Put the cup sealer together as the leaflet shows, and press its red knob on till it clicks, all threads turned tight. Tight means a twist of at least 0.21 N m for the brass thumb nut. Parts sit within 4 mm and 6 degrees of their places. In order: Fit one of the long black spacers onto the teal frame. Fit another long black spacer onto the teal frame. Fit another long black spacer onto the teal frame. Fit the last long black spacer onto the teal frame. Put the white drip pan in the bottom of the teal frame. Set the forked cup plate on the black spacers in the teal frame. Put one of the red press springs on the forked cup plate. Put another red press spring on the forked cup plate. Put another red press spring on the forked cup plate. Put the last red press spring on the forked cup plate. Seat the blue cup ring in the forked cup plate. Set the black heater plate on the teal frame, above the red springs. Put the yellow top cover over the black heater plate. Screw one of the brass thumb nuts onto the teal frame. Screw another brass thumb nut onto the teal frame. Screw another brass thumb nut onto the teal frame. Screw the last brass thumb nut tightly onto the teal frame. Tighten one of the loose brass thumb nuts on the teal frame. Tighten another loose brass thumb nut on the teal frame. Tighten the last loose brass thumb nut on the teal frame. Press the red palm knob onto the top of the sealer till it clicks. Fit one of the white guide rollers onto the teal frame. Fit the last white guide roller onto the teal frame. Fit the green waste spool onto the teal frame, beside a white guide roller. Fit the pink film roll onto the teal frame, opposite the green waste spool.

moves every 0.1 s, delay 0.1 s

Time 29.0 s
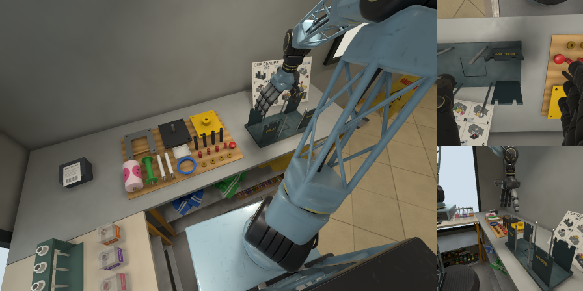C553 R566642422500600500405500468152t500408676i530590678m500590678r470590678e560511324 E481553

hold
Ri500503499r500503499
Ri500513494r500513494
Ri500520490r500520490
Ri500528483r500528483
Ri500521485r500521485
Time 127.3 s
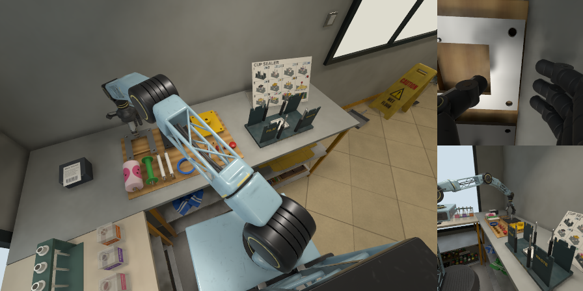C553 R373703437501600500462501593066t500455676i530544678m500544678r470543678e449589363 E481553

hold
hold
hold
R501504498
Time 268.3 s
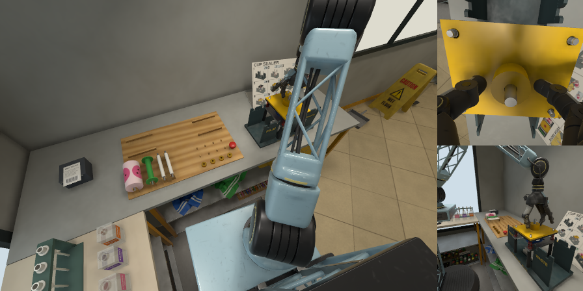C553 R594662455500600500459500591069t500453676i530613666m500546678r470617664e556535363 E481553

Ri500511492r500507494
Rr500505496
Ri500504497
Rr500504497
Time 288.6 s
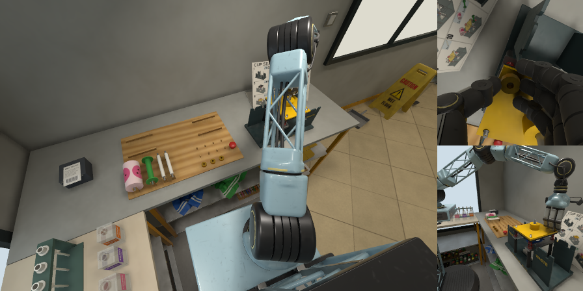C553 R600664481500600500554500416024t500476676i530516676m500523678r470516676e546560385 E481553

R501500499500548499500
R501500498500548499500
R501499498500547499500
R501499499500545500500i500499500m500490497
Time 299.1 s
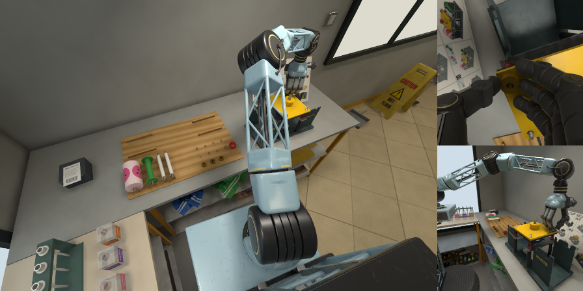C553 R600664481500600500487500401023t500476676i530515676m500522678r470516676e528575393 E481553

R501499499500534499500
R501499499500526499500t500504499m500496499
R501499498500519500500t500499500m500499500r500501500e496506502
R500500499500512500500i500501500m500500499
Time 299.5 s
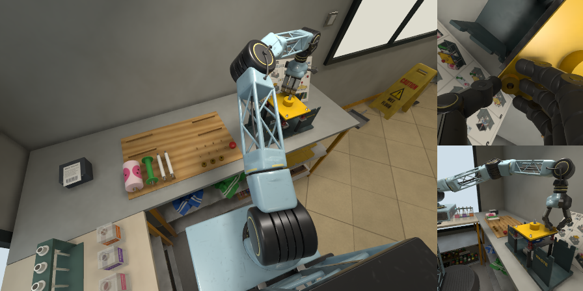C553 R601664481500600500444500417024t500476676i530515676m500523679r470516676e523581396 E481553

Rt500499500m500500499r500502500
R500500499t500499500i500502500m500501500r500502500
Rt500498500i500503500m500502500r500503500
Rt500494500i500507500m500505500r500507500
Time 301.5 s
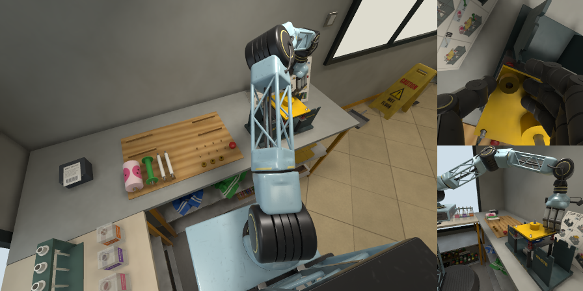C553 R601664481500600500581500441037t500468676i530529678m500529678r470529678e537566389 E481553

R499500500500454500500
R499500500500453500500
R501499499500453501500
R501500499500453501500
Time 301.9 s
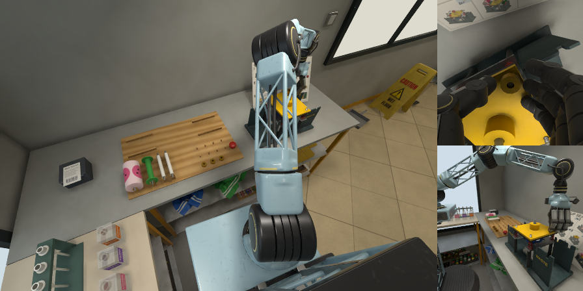C553 R601664481500600500600500504037t500468676i530529678m500529678r470529678e541563387 E481553

R499500500500453501500
R499499500500453500500e510494497
R500499500500453500500
R500501500499453500500
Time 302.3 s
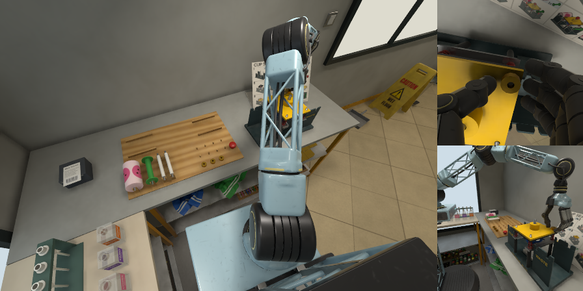C553 R601664481500600500576500565037t500468676i530529678m500529678r470529678e545560385 E481553

R500500500499453500500
R500499500500453501500
R499499500500453501500
R501500499500453501500
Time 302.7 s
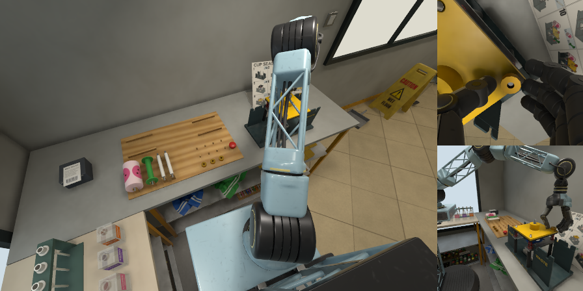C553 R601664481500600500518500598037t500468676i530529678m500529678r470529678e552558383 E481553

R500501500500453500500
R500500500500453500500e511497496
R500499500500453500500
R500499500500453501500
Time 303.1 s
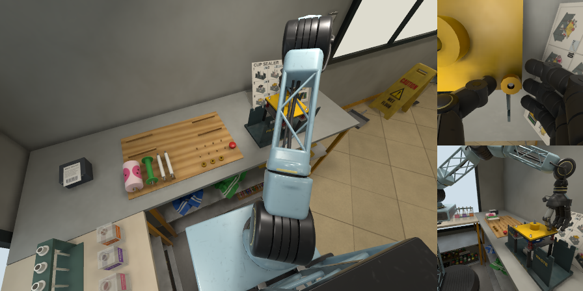C553 R601664481500600500453500588037t500468676i530529678m500529678r470529678e557557381 E481553

R501500500500453501500
R500500500500452500500
R499500500500452500500
R499499500500453500500
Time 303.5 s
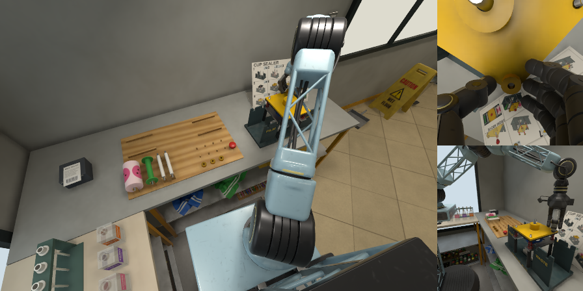C553 R601664481500600500408500538037t500468676i530529678m500529678r470529678e563556379 E481553

R500500499499453500500
R500500500499453500500
R499500500500453501500e512501497
R501500500500453501500
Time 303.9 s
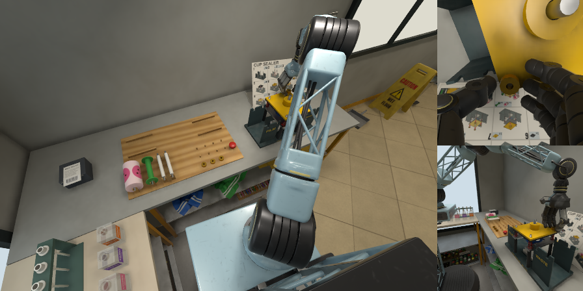C553 R601664481501600500404500472037t500468676i530529678m500529678r470529678e569556377 E481553

R500500500500453501500
R500500500500455500500
R500500500500462500500
R499499500500470500500t500503500i500497500m500497500r500498500
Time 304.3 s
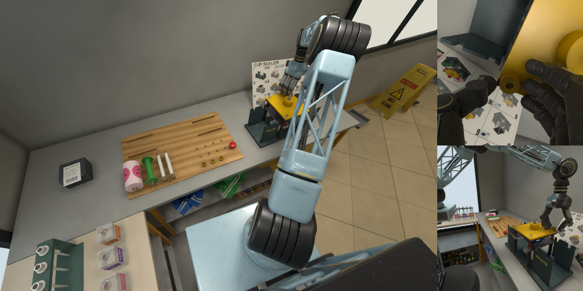C553 R601664481500600500441500419037t500468676i530529678m500529678r470529678e574556375 E481553

R499500500500479501500t500506500i500494500m500493500r500494500
R500501500500486501500t500509500i500491500m500494500r500491500
R500501500500493500500t500505500i500495500m500494500r500495500e507501498
Rt500501500i500495500m500494500r500495500
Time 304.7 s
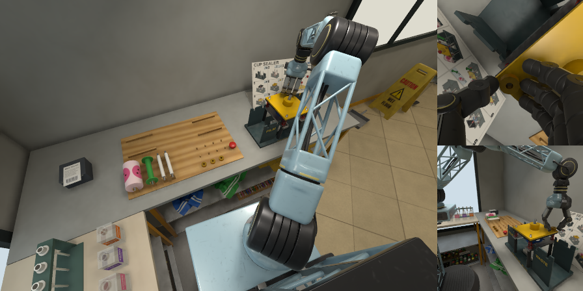C553 R601664481500600500466500406026t500474676i530522678m500524678r470522678e577557375 E481553

Rt500503499i500499500m500498499r500500499
Rt500507498i500498499m500496498r500498499
R500500500t500510497i500498499m500496498r500498499
Rt500509497
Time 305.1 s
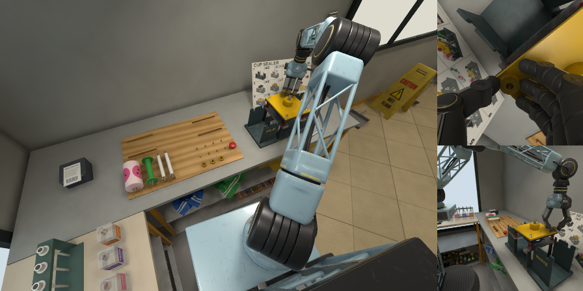C553 R601665481500600500466500406024t500475676i530519677m500523678r470520677e577557374 E481553

R500499499500508500500t500509497i500498499m500494498r500497499
R499499499500519500500t500510497i500498499m500493498
R499499499500532500500
R500499499500541500500
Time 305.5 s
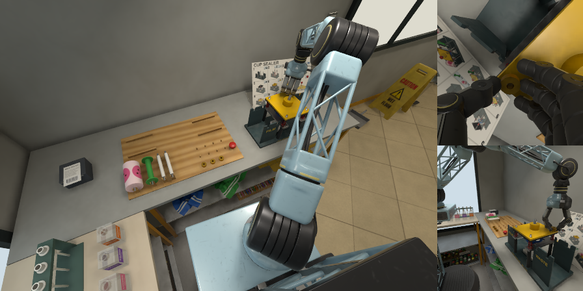C553 R601665481500600500444500417023t500476676i530517677m500523678r470517676e575557375 E481553

R500499499500546500500i500499500m500493498
R500499498500548499500
R499499498500548499500t500509497
R499499498500548499500
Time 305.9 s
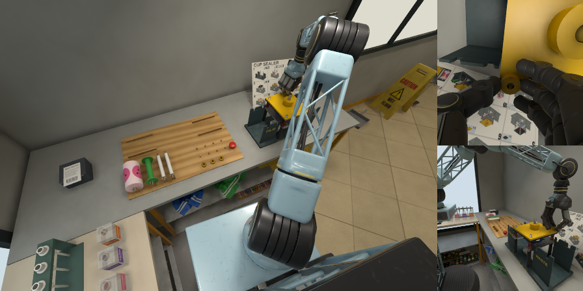C553 R601665481500600500405500468023t500476676i530516676m500523678r470517676e570556377 E481553

R499499499500548500500
R499499499500549500500
R499499499500548500500i500499500m500492498r500499500
R499499499500548499500
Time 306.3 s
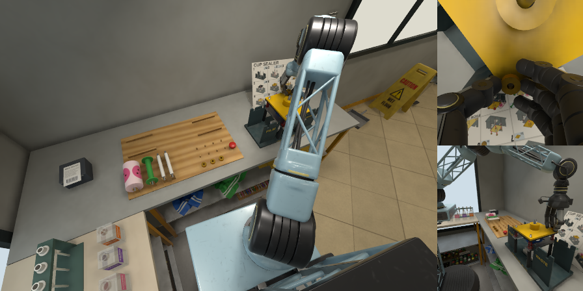C553 R601665481500600500406500535023t500477676i530516676m500523678r470517676e564556378 E481553

R499499499500548499500e481502506
R499499500500548499500
R500499500500548500500
R500499500500548500500
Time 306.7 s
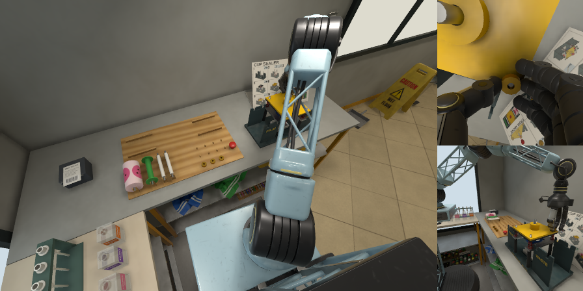C553 R601664480500600500450500586023t500477676i530516676m500524679r470516676e558556381 E481553

R500499500500547500500
R500499500500547499500m500490497r500499500
R500499500500547499500
R500499500500547499500
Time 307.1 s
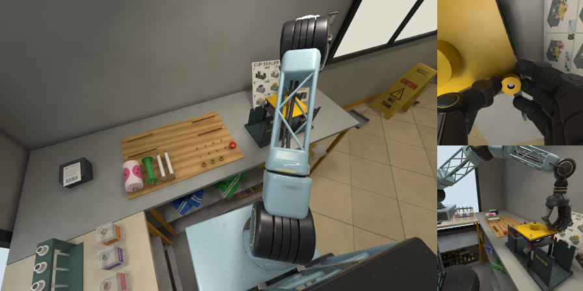C553 R601664481500600500515500599023t500477676i530515676m500523679r470516676e552558383 E481553

R500499500500547499500
R501499500500548500500
R501499500500548500500e485507507
R501499500500547500500
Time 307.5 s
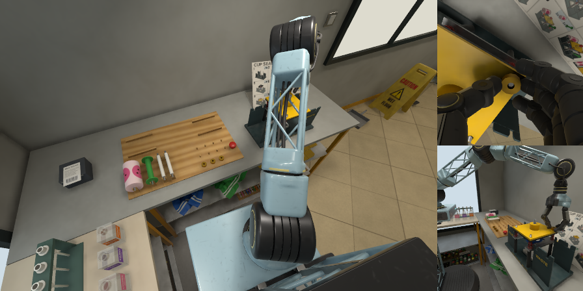C553 R601664481500600500574500568023t500477676i530515676m500523679r470515676e547560385 E481553

R500499500500547499500
R501499499500547499500
R501499499500547499500
R501499499500548500500
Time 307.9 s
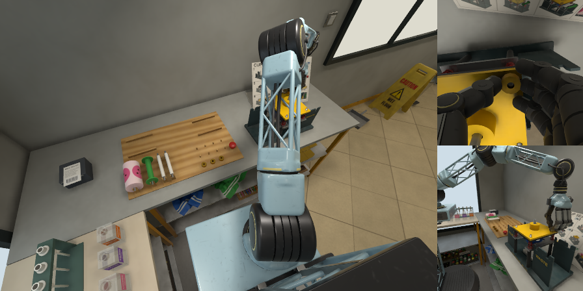C553 R600665481500600500600500507023t500477676i530515676m500523679r470515676e541563387 E481553

R501499499500548500500
R501499499500547500500
R501499499500547499500
R501499499500547499500e487511506
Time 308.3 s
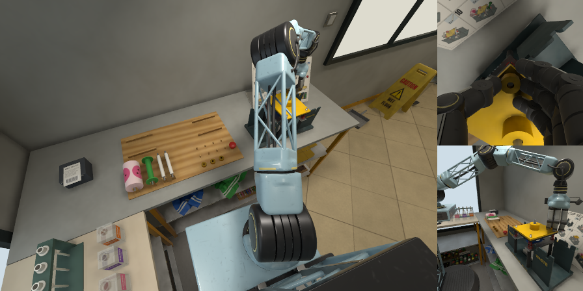C553 R600665481500600500582500443023t500476676i530515676m500523679r470515676e537566389 E481553

R501499499500546499500
R501499499500545500500
R501499498500545500500
R501499498500546500500
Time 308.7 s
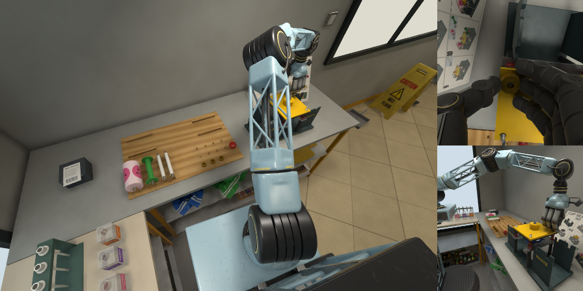C553 R600664481500600500531500405023t500476676i530515676m500522679r470515676e532570391 E481553

R501499498500546499500
R502499498500546500500e487515507
R501498498500542500500e484520508
R501499498500536499500t500510497
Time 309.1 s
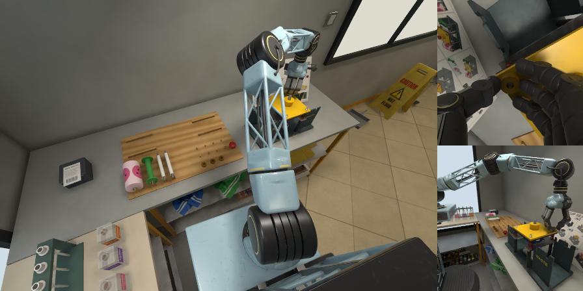C553 R600665481500600500468500405023t500476676i530515676m500522679r470515676e527576393 E481553

R501499498500528499500t500505498m500495498
R501498498500521500500t500501500m500499500
R501499498500513500500t500499500i500501500m500501500r500501500
R501499498500506500500
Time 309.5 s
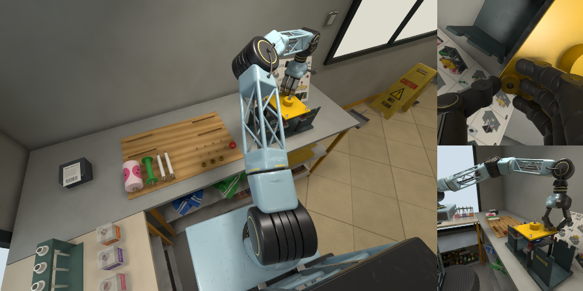C553 R601664481500600500440500420025t500475676i530516676m500524679r470515676e525578394 E481553

R500500499t500499500i500502500m500501500r500502500
Ri500502500m500501500r500502500
Rt500496499i500505500m500504499r500505500
Rt500493499i500510501m500505499r500510501
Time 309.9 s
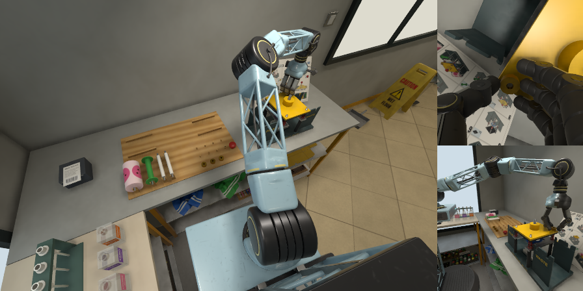C553 R601664481500600500439500421029t500473676i530518676m500525679r470518676e525578394 E481553

Rt500493499i500510501r500510501
Rt500497500i500507501r500507501
R500497500i500505501m500502500r500505501
R500491500t500499500i500505501m500503500r500505501e499499500
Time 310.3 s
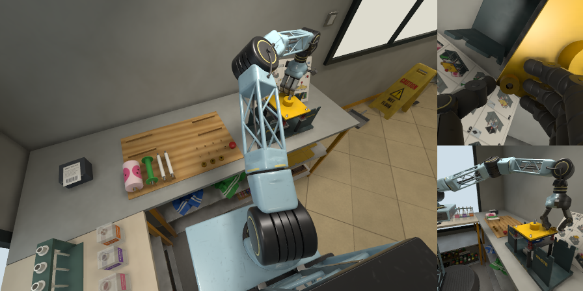C553 R601664481500600500439500421038t500468676i530528678m500529678r470528677e525578394 E481553

R500486500e498499500
R500487500i500502500e499499500
R500491500e500499500
R500495500
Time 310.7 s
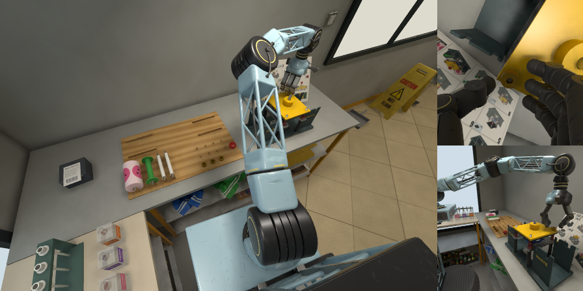C553 R601659480500600500439500421041t500467676i530531678m500532678r470531678e525577394 E481553

hold
hold
hold
R500493500
R499485500e500497499
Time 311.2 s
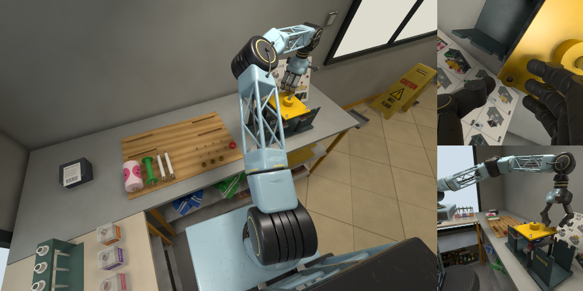C553 R601658480500600500439500421042t500467676i530531678m500532678r470531678e525577394 E481553

R499470499500499500500e500491496
R497460497499497500500e501485493
R492457493500491500500e497477490
R487465488500485500500e489476487
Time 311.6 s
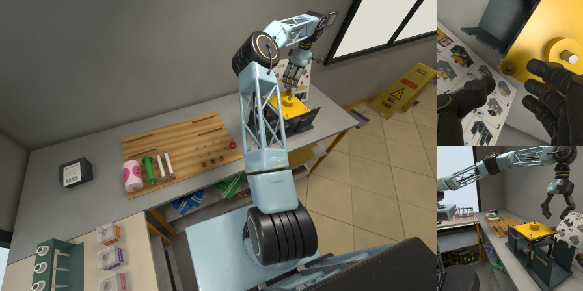C553 R599644479500600500443500418042t500467676i530531678m500532678r470531678e524571391 E481553

R479480483500477501500e480475485
R475494478499472500500
R472506476499468500500
R471511475499467500500
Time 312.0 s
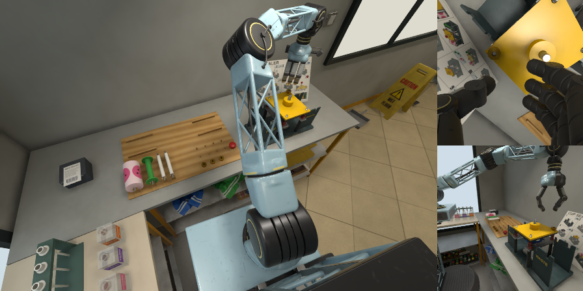C553 R590640471500600500478500403042t500467676i530531678m500532678r470531678e514560384 E481553

R471514474499467500500
R471514474499468500500
R470515475499468500500
R471514475499467500500e482480479
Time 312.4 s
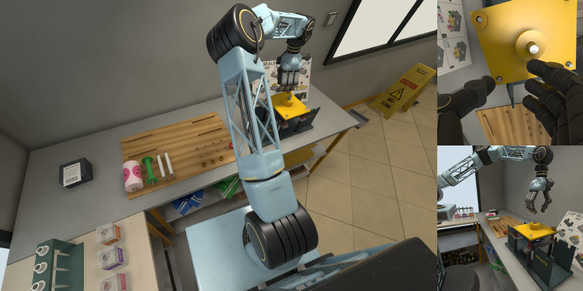C553 R578646461500600500524500403042t500467676i530531678m500532678r470531678e505550375 E481553

R472515475499467500500e484481479
R472514475499468500500e487480478
R471514475500468501500e491479477
R471514475500467501500
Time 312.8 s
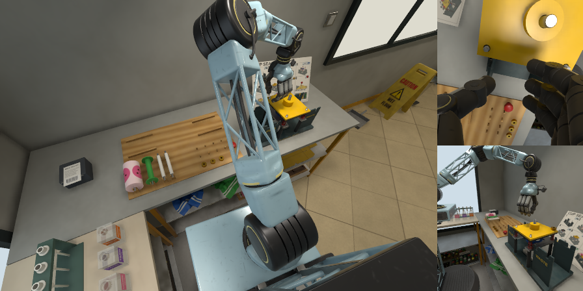C553 R566652450500600500565500424042t500467676i530531678m500532678r470531678e500542365 E481553

R471515475499467500500
R471514475499467500500
R472514475499468500500
R472514474500468500500
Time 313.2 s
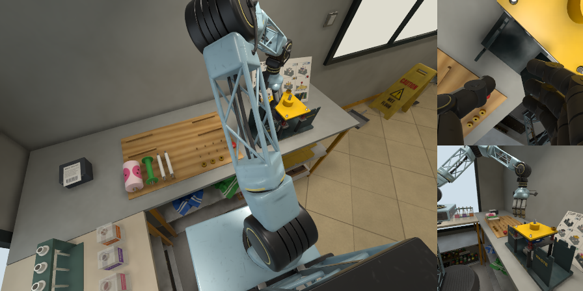C553 R554658440500600500593500463042t500467676i530531678m500532678r470531678e498533356 E481553

R472515475500468500500
R471515475499467501500
R472514475499467501500
R472514475500468500500
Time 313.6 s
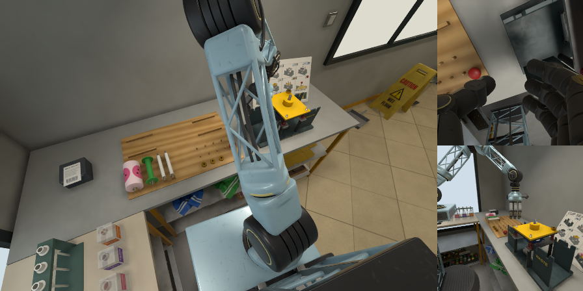C553 R542665430500600500600500509042t500467676i530531678m500532678r470531678e500527348 E481553

R471514475500468500500
R471515475499468500500e501491486
R471515475499467501500e502492487
R471515474499467501500
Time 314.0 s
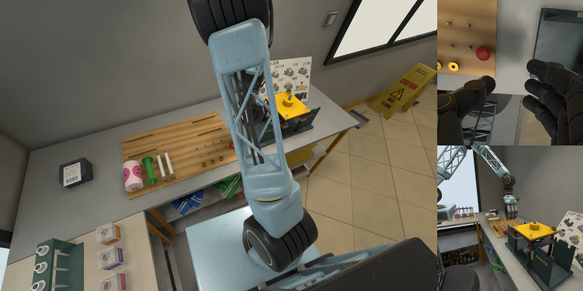C553 R530671419500600500585500553042t500467676i530531678m500532678r470531678e501522341 E481553

R472514475500468501500
R472515475500468500500
R472515475500468500500
R471514475500467500500
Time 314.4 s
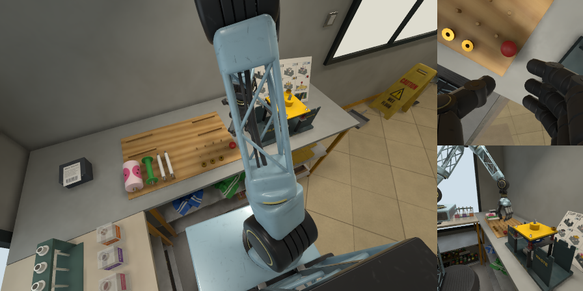C553 R519677409500600500552500586042t500467676i530531678m500532678r470531678e502519337 E481553

R472514475499468501500
R472515475499468501500
R472517476499468501500
R474521477500470501500
